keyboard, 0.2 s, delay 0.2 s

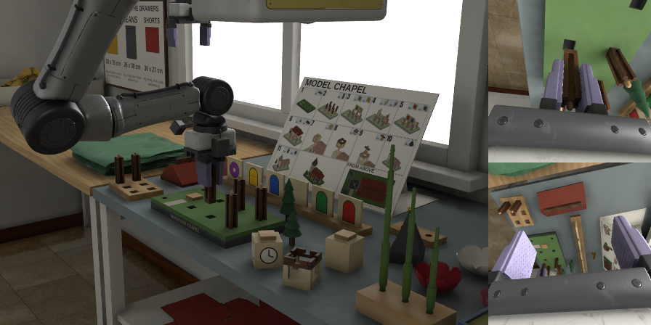R -152 101 1677, 0 100 0, 79 0 61, 94. L -68 350 1184, 0 100 0, 80 0 60, 18. Base. Camera 459, 0 26 97, 100 -1 0

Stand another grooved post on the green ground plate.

L> f1 x18
